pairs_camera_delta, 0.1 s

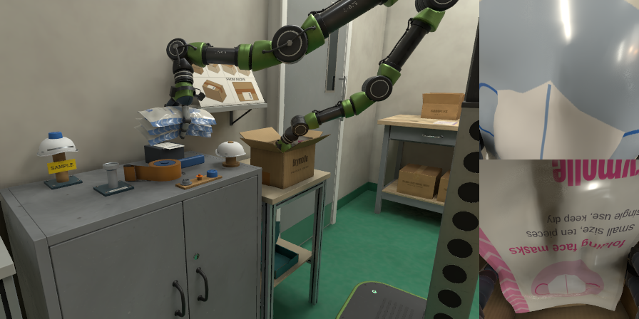R 194 59 1371, -10 99 12, 73 15 -67, 123, tips 0 -71 145, 12 70 146, -12 69 146. L -214 -108 964, -30 88 37, 56 47 -68, 96, tips 0 57 145, 12 -55 146, -12 -56 146. Base. Camera 436, -1 -97 -25

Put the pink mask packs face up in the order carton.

R: position x=+4 y=+1 z=-3 grip=+3 thumb thumb_x=+0 thumb_y=-17 thumb_z=-5 index index_x=+0 index_y=+16 index_z=-5 middle middle_x=+0 middle_y=+16 middle_z=-5 | L: position x=+10 y=-4 z=+12 rotation rx=-4.6 ry=+12.8 rz=+0.7 grip=-15 thumb thumb_x=+0 thumb_y=-4 thumb_z=+0 index index_x=+0 index_y=+3 index_z=+0 middle middle_x=+0 middle_y=+4 middle_z=+0 | base forward=+0 left=+0 turn_left=+0.0
